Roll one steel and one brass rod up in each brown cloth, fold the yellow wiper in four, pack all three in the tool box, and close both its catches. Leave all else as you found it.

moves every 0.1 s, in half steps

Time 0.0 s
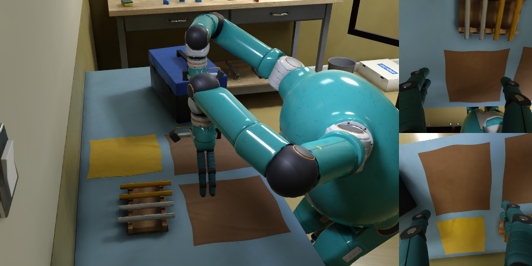C531 R498652547500600500513500401126t500425646i512574647m488574647e512606620 L502656464500600500488500599126t500575645i512426647m488426647e541610402

Rt500501500i500499500m500499500 Lt500499500i500501500m500501500
R497500497t500509500i500491500m500491500 L498500501t500491500i500509500m500509500
R496502493t500512500i500488500m500488500 L496502499t500488500i500512500m500512500
R492504488t500511500i500489500m500489500 L489504498t500489500i500511500m500511500
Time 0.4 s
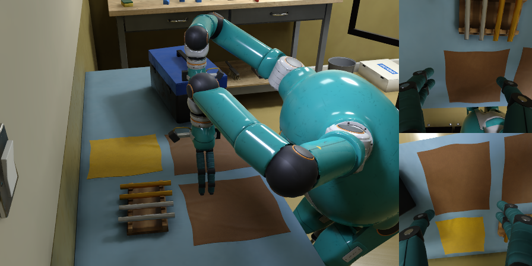C531 R498653546500600500513500401112t500435646i512564647m488564647e511606619 L501657464500600500487500599112t500565646i512436647m488436647e541610402

R485506482t500508499i500490499m500490499 L484506497t500492500i500511500m500511500
R481508475t500507500i500489500m500489500 L480506498t500493500i500511500m500511500
R476512468t500506500i500489500m500489500 L476508498t500494500i500511500m500511500
R471512463t500506500i500488500m500488500 L471510495t500494500i500511500m500511500
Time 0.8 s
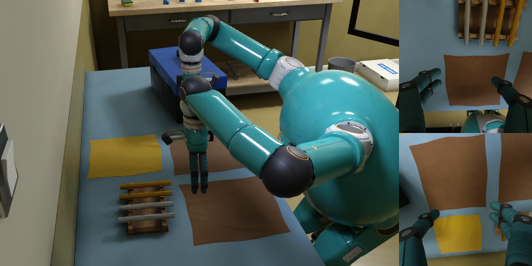C531 R493655541500600500513500401091t500443646i512551647m488551647e508607614 L496658464500600500487500599091t500557646i512449647m488449647e539611403

R466514457t500507500i500489500m500489500 L466512494t500494500i500511500m500511500
R465514453t500508500i500489500m500489500 L465512495t500493500i500511500m500511500
R465516453t500508500i500488500m500488500 L464512493500498500500t500492500i500511500m500511500
R465514453t500509500i500488500m500488500 L464512493t500491500i500512500m500512500
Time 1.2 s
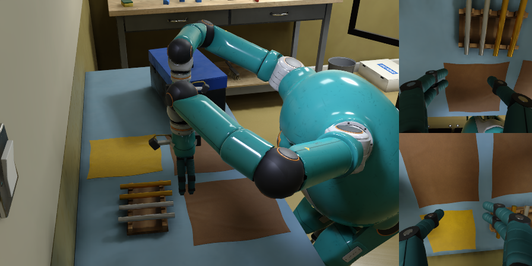C531 R486658531500600500513500401069t500452646i512538647m488538647e502609604 L489661462501600500487500599070t500549646i512461647m488461647e536613405

R465514453500498500500t500509500i500488500m500488500e483502451 L465512495t500491500i500512500m500512500
R463514453t500509500i500488500m500488500 L462512494t500491500i500512500m500512500
R463514453t500510500i500494500m500494500 L462512494t500491500i500506500m500506500
R465516453t500512500i500495500m500495500 L462512494t500489500i500506500m500506500
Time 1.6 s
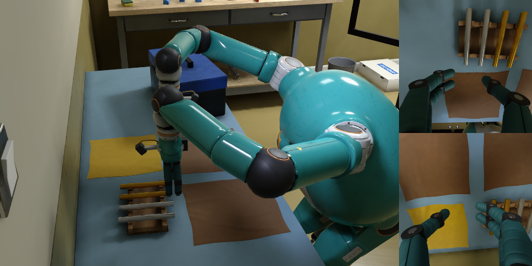C531 R479660522501600501514500401048t500462646i512526647m488526647e499610593 L482663461501600500487500599049t500539646i512473647m488473647e532615407

R465516453499500503500t500512500 L465512495t500488500
R465516453t500504499i500495499m500495499 L465512495t500498499i500502499m500502499
R465514453t500514496i500488497m500488497 L465512495501498502500t500490497i500509497m500509497
R463514453t500506499i500496499m500496499 L465514495t500495500i500501500m500501500e486500515
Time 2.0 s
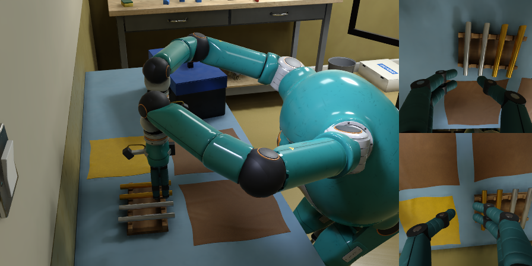C531 R470664510500600500513500401025t500476644i512518645m488518645e496613581 L473666460501600500486500599032t500528645i512479645m488479645e529617410

R465516453t500514496i500492497m500492497 L466516494t500489498i500506499m500506499
R468520456500498500500t500497502i500507502m500507502 L469518496t500481494i500512496m500512496
R472524461i500507502m500507502 L477522495t500501501i500497501m500497501
R476528468 L482526498t500506502
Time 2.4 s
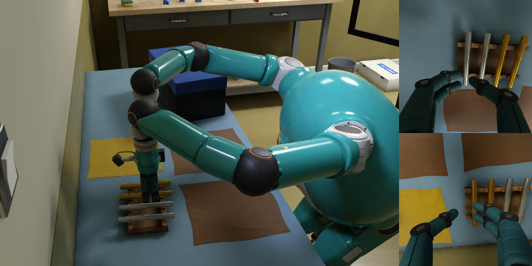C531 R464668501501600500514500401029t500477645i512522647m488522647e496617569 L467671459500600500486500599017t500518643i512483645m488483645e526618413

R482532472 L487526500
R484532478i500501500m500501500 L489524499
R487528481 L493520498
R491524486 L494518500i500499500m500499500
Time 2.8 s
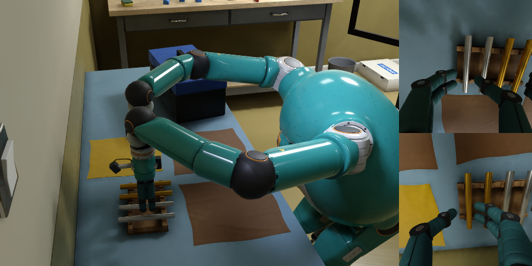C531 R461674497501600500514500401032t500475646i512524647m488524647e496621562 L465675459500600500486500599031t500525645i512477647m488477647e525621414

R494520487e504504486 L496514499
R493514492 L496512499
R496508493 L497508499
R497506497
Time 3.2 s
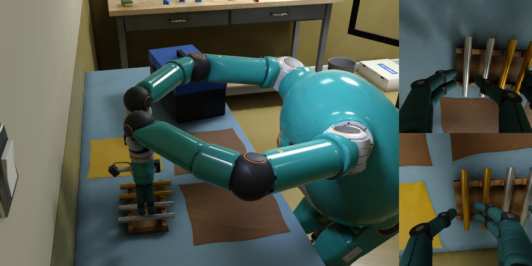C531 R459678495500600500514500401032t500475646i512524647m488524647e496622559 L464678459500600500486500599032t500525645i512476647m488476647e525622414

hold
L500500500
hold
Rt500501500i500499500m500499500 Li500501500m500501500
R500502500t500503499i500497499m500497499 L500504500t500497499i500503499m500503499
R500506500t500510497i500492498m500492498 L501508502t500489496i500509497m500509497
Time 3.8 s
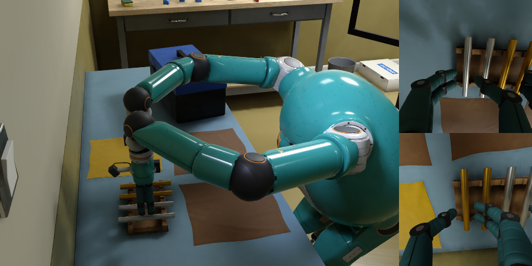C531 R459678495500600500514500401031t500476646i512524647m488524647e496622559 L464678459500600500486500599031t500525645i512476647m488476647e525622414

R500514500t500505499i500496499m500496499 L501516502t500495499i500504499m500504499
R502520499t500510497i500492498m500492498 L498522501t500489497i500509498m500509498
R502524499t500495502i500503501m500503501 L498524501t500505503i500497502m500497502
R500524500 L498524501
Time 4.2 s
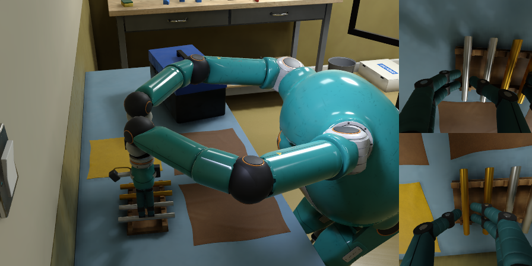C531 R459682495500600500514500401015t500484643i512517645m488517645e496624560 L464682459500600500486500599014t500515643i512484645m488484645e524624414

R501524502t500493502 L501526502
R503522501 L499524503
R500518500 L498518501t500501500
R500512500 L500512500
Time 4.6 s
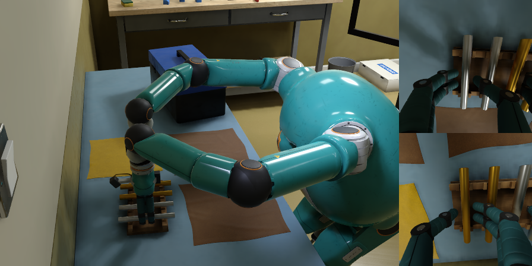C531 R460686495500600500514500401027t500477645i512521646m488521646e495627560 L464687459500600500486500599026t500522646i512479647m488479647e524626414

R500506500 L500508500
R500502500
hold
hold
Rt500505500i500496500m500496500 Lt500495500i500506500m500506500
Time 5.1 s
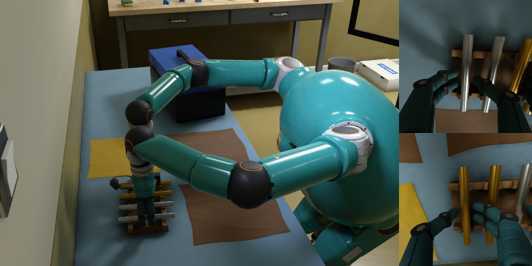C531 R460687495500600500514500401027t500477645i512521646m488521646e495627560 L464688459500600500486500599026t500522646i512479647m488479647e524627414

hold
Rt500505500i500495500m500495500 Lt500495500i500506500m500506500
Rt500505500i500495500m500495500 Lt500495500i500506500m500506500
Rt500505500i500495500m500495500 Lt500495500i500506500m500506500
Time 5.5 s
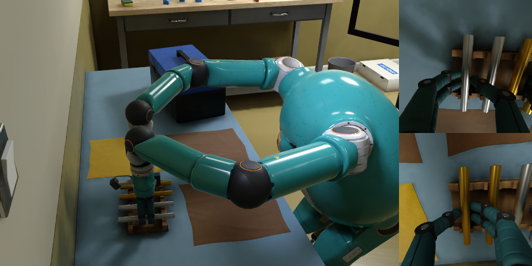C531 R460687495500600500514500401015t500484645i512516647m488516646e495627560 L464688459500600500486500599013t500516646i512486647m488486647e524627414

Rt500505500i500495500m500495500 Lt500495500i500506500m500503500
Rt500501500i500499500m500499500 Lt500495498i500504498m500504498
Rt500507497i500495498m500495498 Lt500489495i500508496m500508496
Rt500512494i500491496m500491496 Lt500484492i500512494m500513494
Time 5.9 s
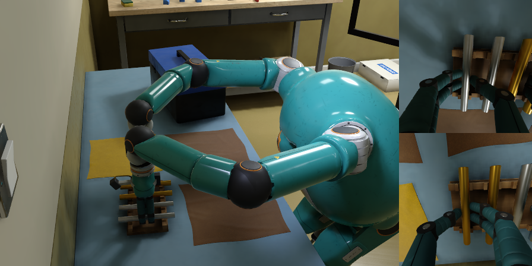C531 R460687495500600500514500401013t500485646i512515647m488515647e495627560 L464688459500600500486500599011t500515646i512487647m488487647e524627414

Rt500516492i500488495m500488495 Li500513494
Rt500515493 Lt500484493m500514495
Ri500487495m500488495 Li500513495
hold
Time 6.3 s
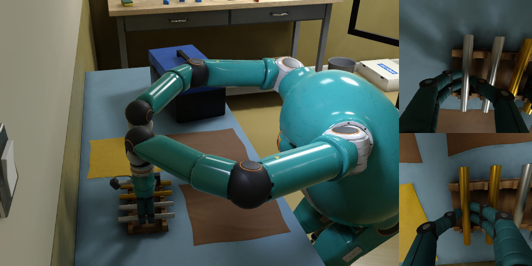C531 R460687495500600500514500401011t500486645i512514646m488514646e495627560 L464688459500600500486500599010t500515645i512487647m488487647e524627414

hold
R500494500 L500496500
R500490500 L500490500
R500482500 L500482500
R502476499 L500476500
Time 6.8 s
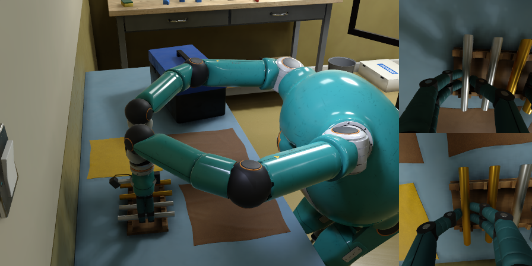C531 R459686495500600500514500401011t500486645i512514646m488514646e495626560 L464686459500600500486500599010t500515645i512487647m488487647e524626414

R500470500 L502470499
R500464500 L502464499
R501460504 L503460501
R504462507500498500500 L506462500500496500500
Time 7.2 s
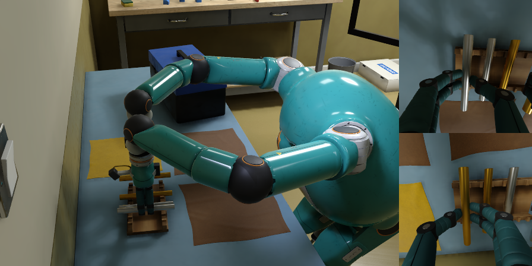C531 R460679495500600500514500401011t500486645i512514646m488514646e496623560 L464679459500600500486500599010t500515645i512487647m488487647e524623414

R510470522500492500500e499476528 L515470499500490500500e502490499
R514478535500484500500 L523478501500486500500e513482489
R519486549500478500500 L535486503500480500500
R524490557500474500500 L540486501500474500500
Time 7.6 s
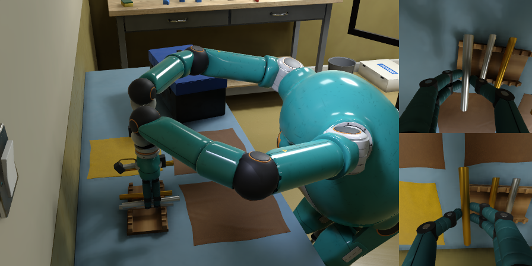C531 R462674502500600500525500403011t500486645i512514646m488514646e495619569 L469674459500600500476500597010t500515645i512487647m488487647e527620412

R526496563500472500500 L545494502499472498500
R525492561500472500500 L543492502500472500500
R525496555501472497500 L539494504500472500500
R524498545501472497500 L535496505500472500500
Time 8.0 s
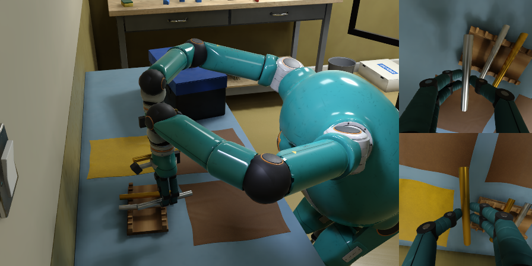C531 R467673513499600500542500409011t500486645i512514646m488514646e495618584 L477673460499600500458500591010t500515645i512487647m488487647e532618407

R520500535500472500500 L529500509499472498500
R516500528500472500500 L523502513499472498500
R515502526500472500500 L522502514499472498500
R517502526500472500500e506498532 L521502512500472500500
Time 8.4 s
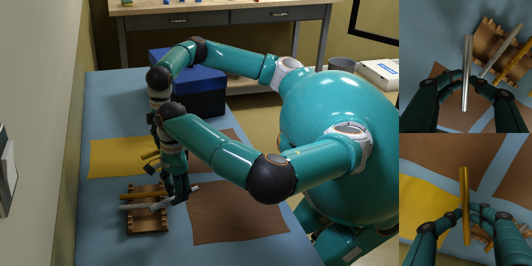C531 R472673522500600500562500422011t500486645i512514646m488514646e496619592 L483674462500600500438501579010t500515645i512487647m488487647e533617406

R519502525501472497500e508494529 L521502512502472499500
R517502526501472497500 L522502514502472499500
R517502526500472500500 L522504514500472500500
R517502526500472500500 L522502514500472500500
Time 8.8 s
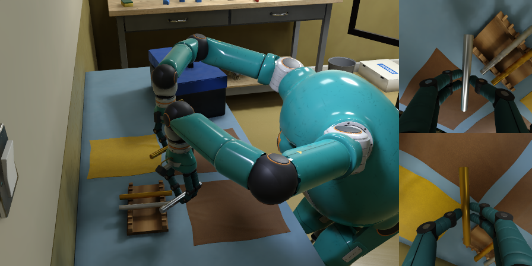C531 R476674527500600500577500436011t500486645i512514646m488514646e498619598 L488674465500600500423500564010t500515645i512487647m488487647e534617405

R518502528500472500500 L522502514500472500500
R518502528500470500500 L522502514500472500500
R517502526500472500500 L521502512500472500500
R517502526502472499500 L522502514500472500500
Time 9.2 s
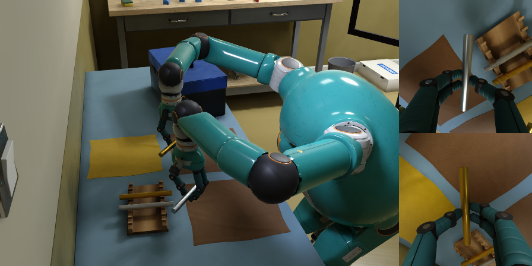C531 R479675533500600500589500454011t500486645i512514646m488514646e499620605 L492675468500600500411500546010t500515645i512487647m488487647e534616405

R517502526502472499500 L522502514500472500500e501488504
R517502526500472500500 L522502514499472498500
R517502526499472498500 L521502512500472500500
R517502526499472498500 L522504514500472500500
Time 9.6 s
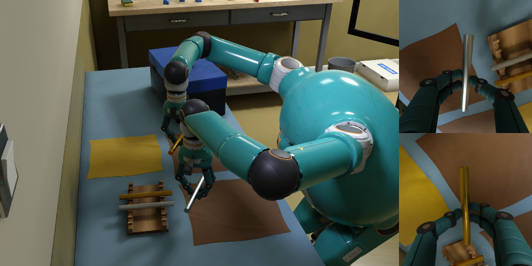C531 R483676539500600500597500474011t500486645i512514646m488514646e502621611 L497676471500600500404500527010t500515645i512487647m488487647e534615406

R517502526500472500500 L521502512500472500500
R517502526500472500500e515494526 L522502514500472500500
R515502526500472500500 L521502512500474500500
R515502525500474500500 L519502513500476500500
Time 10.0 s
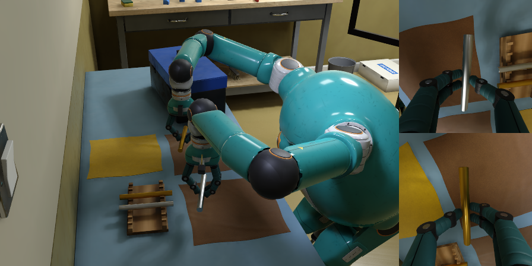C531 R486677544500600500600500495011t500486645i512514646m488514646e505621617 L501677474500600500400500506010t500515645i512487647m488487647e534614406

R513502521500476500500 L517500511502476499500
R513502521500478500500 L517502511502478499500
R513502519500480500500 L516502509500480500500
R512504517502482499500 L516504509500482500500
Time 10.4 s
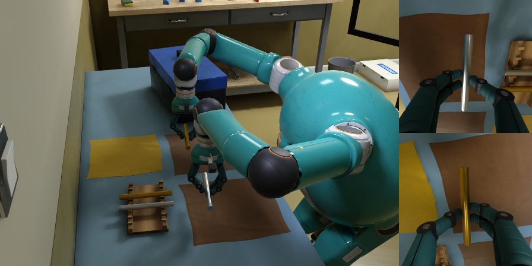C531 R489677548500600500599500510011t500486645i512514646m488514646e507621621 L505677476500600500400500491010t500515645i512487647m488487647e534614407

R511510515502486499500 L513510506499486498500
R511516513500490500500 L512516504499490498500
R508520512 L510522503500494500500e498500501
R508524510500498500500 L509524501
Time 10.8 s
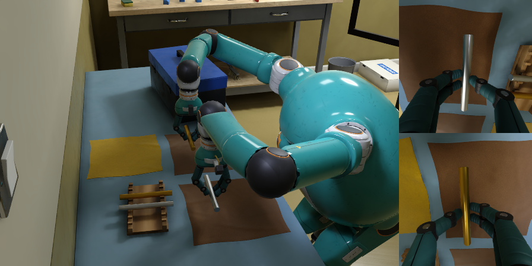C531 R492681552500600500598500520011t500486645i512514646m488514646e509623624 L508681477500600500402500481010t500515645i512487647m488487647e533614407

R505524509 L507524502
R506522506 L506522500
R504516505 L504518501
R503514503 L504514501
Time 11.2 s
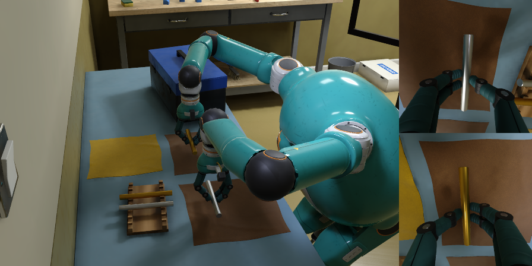C531 R493686553500600500598500520011t500486645i512514646m488514646e510624626 L509686477500600500402500481010t500515645i512487647m488487647e533616407

R503510503 L503510501
R503506503 L502506499
R501502502 L502502499
R500500500
